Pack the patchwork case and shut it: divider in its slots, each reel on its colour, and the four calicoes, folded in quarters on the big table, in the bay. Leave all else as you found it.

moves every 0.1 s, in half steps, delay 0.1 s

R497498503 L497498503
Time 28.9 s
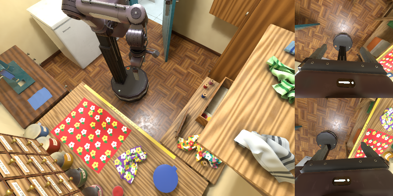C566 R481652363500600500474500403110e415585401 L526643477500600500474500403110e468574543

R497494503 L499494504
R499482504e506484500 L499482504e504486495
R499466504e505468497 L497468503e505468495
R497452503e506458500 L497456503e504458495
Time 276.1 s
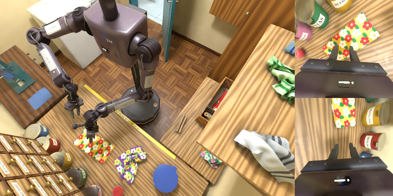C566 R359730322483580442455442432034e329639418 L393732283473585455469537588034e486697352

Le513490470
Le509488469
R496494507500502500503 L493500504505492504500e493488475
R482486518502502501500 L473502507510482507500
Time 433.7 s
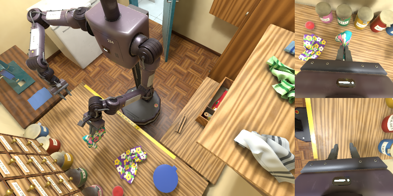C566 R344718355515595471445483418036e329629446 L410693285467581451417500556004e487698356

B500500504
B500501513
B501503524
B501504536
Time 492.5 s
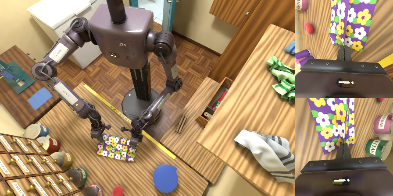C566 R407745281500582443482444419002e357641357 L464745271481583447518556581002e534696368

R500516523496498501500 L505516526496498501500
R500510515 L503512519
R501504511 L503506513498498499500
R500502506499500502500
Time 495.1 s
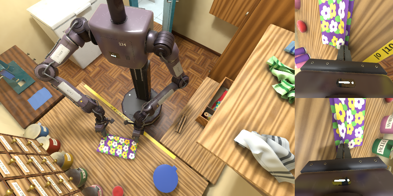C566 R408753291501579439484440421002e356645360 L466753282482580442516560578002e544693373

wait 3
R499498502499500502510 L501498502500498500510
R499496502499500502506 L501496502500498500506
R499496502500500500509 L499496502500500500510
R500496500 L502496501
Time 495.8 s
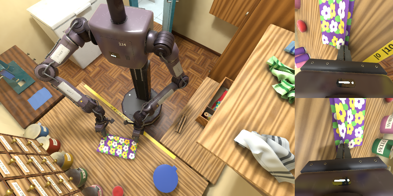C566 R408753291500579439485440421002e356645360 L466753282482580442515560578002e543693373

R502496501500498500504 L500494500502500501511
R500494500
R499494502502500501504 L499494502502500501507
L499496502502500499500
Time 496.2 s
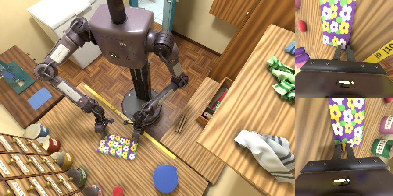C566 R408752290501580439485440421016e355645360 L466752282482580443515559579017e543693373

R501498502504500499500 L499496504504500499500
R502498507509500498500 L500496506507500498500
R503498513511500497500 L503498513511500497500
R504498524516500496500 L504498524515500498500
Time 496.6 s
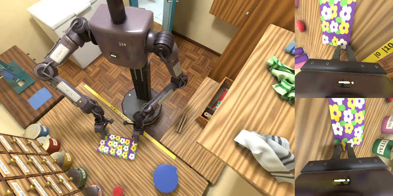C566 R408752291501582443485444419020e355644360 L466752282483583446515556581020e542694373

R506498531519500497500 L506498531519500497500
R507496533520500495500 L507498533522500496500
R506492531520500495500 L506494531520500495500
R504484524513500497500 L505484526513500497500
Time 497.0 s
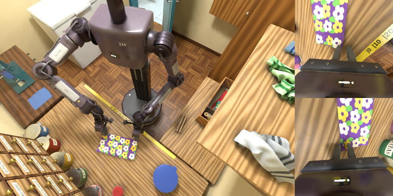C566 R409751296503588453484454413020e354643361 L467751287484589456517546587020e536697378

R503476519506500500500 L505474520507500498500
R504470516 L504470514
R503470511 L503472511
R502476507 L502478509
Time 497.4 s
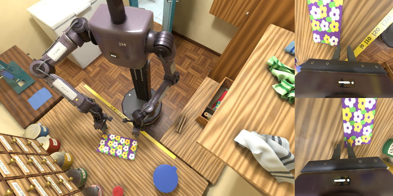C566 R410747301505592460483462409020e352641362 L468747292486592465518538591020e531698383

R501484504 L501484504
R501492502 L499490502
hold
hold
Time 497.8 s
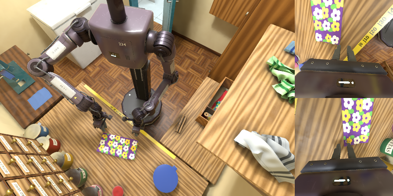C566 R410743302504592460483462409020e351639362 L468743293486592465518538591020e529699384

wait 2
B500500495
B500498483
B500496465
B500495450
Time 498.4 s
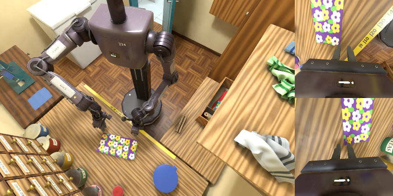C566 R409743302504592460482462409020e350639365 L467743293486592465519537591020e528699383

B500495441
B500494439
B500494444
B500496454
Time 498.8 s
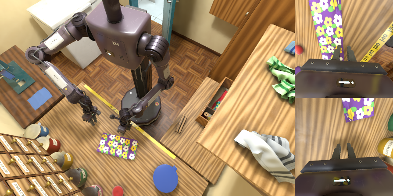C566 R390743313498592460468462413020e341639385 L445743295481593467533537587020e519699373

B500497468
B500499486
hold
hold
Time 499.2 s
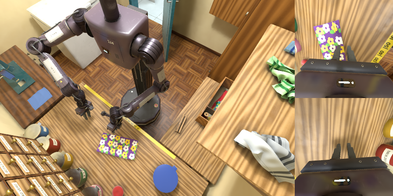C566 R375743324493592461457462418020e337639399 L428743299477593470543538582020e513699368

hold
hold
hold
R497498503 L502498499502494501500
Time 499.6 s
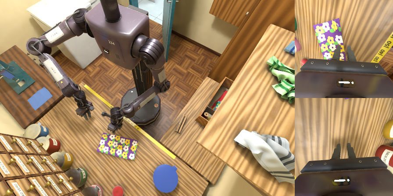C566 R376743323493592461458462418020e337639398 L429743298477593470543537582020e514699368

R495496505501498498500 L507498491503488503503
R492494508501498496500 L511496484505482505500
R487492511502498494500 L514494481507476506505
R483490510502498494500 L517494478509472507500
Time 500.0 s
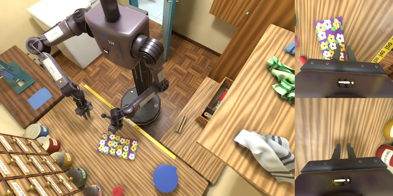C566 R375743324495592461458463417020e336639400 L430743296477593470535536586020e511699369

R482490512502498494500 L517494476510470507504
R482492512504498495500 L517494476510468507500
R482492512504496495500 L518492474510466507500
R482490512504496495500 L518494472510468507500
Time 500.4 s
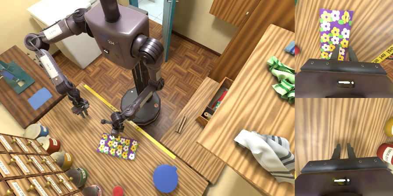C566 R371741326499593463457466416020e334637404 L434742291479594473512530594028e504700373

R482490514502498494500 L518494474509468507505
R482490512502498494500 L518492474509468507500
R482490512504496493500 L520492474510468509500
R482490512504496493500 L519494476510468509500
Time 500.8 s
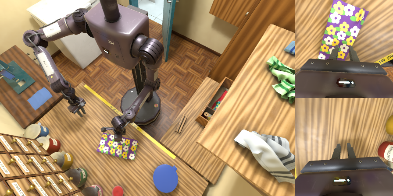C566 R366739328504594465458470414020e331635409 L438741284480595475487523596033e497701373

R482492514504498495500 L519494476510468507504
R480490511502498494500 L521496477510466507500
R481490509502498494500 L523498477509466507500
R481490509502496492500 L526498480507468506500
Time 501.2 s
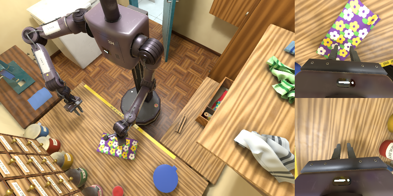C566 R362737331510594467459474413020e330633413 L442740279480595478461513591037e490700372

R481490509502496492500e498490508 L528498483504468507500
R481490509502496492500e498490506 L531500486502466509500
R481492509503496490500e498496506 L532502488502466509500
R481494509505496491500e499496504 L534504489502466507500
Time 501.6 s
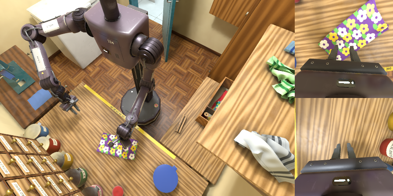C566 R357735332517594469460478411020e329631416 L447740274480595476439507579037e489699372

R479490507503496490500 L534502489502466507500
R479490507503494490500 L536502489502466507500
R479490509503494490500 L534504489502466507500
R477490508502496492500 L536506489502466509500
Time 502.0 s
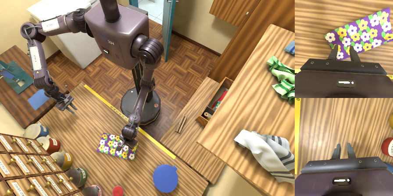C566 R352734334525593472462483409020e329630418 L455741272482595473420501560037e489700373

R479490507502496492500 L536504491502468509500
R481490507502496492500 L531502492500472506500
R484492506502498492500 L527502493501476504500
R491494504502498494500 L520502495501482502500
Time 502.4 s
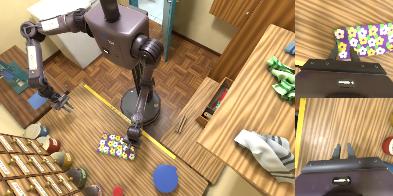C566 R347732335532592475464487408020e329630418 L462742269483594470408496539037e489700375

R495496503 L513502497501488502500
L509500498499494502500
hold
L501498502500500500500
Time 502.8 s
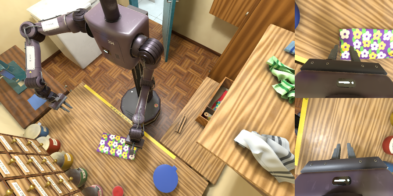C566 R345731336534591476464489407020e329630418 L465742268484594469405494529037e489700375

hold
L502500501
hold
R504498501
R504498499
hold
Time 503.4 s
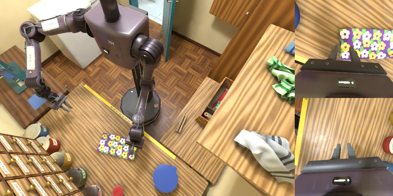C566 R345731336534591476464489407020e329630418 L465742269484594469405494529037e489700375

hold
hold
L502506501500498500500
L502516501502496499503
L500526500503496497500
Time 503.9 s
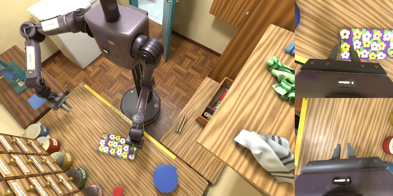C566 R345731336534591476464489407020e329630418 L465742268484594469404494529037e489700375

L501532498503496497500
L501536498503494497500
L500532500503494497500
L502524501502496499500
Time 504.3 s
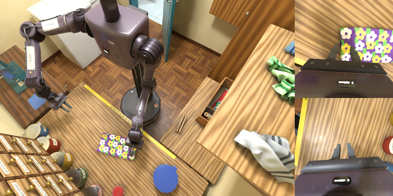C566 R345731336534591476464489407020e329630418 L464750268488595471403496525040e492700372

L502514501502498501500
L501508502
hold
hold
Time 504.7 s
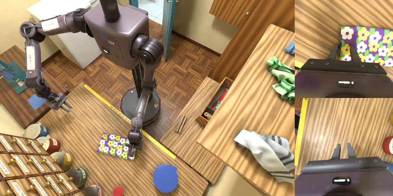C566 R345731336534591476464489407020e329630418 L464754268489596472403496522040e492700371

L502498501
hold
L502502501
L502506501
L502506501
L502506501
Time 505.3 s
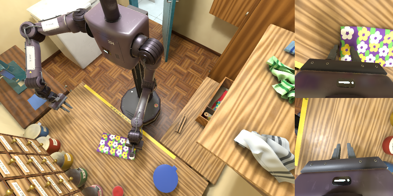C566 R345731336534591476464489407020e329630418 L464755268489596472403496523040e492700371

L501508502
hold
hold
L501508502502500499490
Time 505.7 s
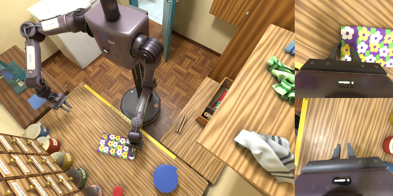C566 R345731336534591476464489407020e329630418 L464755268490595472403496523040e492700371

L497508503
R504498501 L493508504500500500480
L491506504
L490506506502500501470
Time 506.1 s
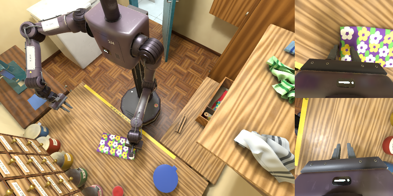C566 R346731336534591476464489407020e329630418 L464755268490595472403497523040e492700371

L493508504
L495508505500498500493
L492508506500500500494
L492508506500500500495
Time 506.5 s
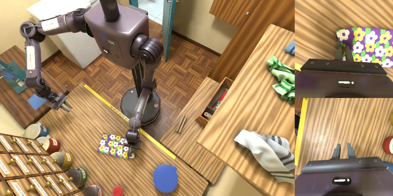C566 R345731336534591476464489407020e329630418 L461755268490595472403496522010e492700371

hold
hold
hold
L501506504
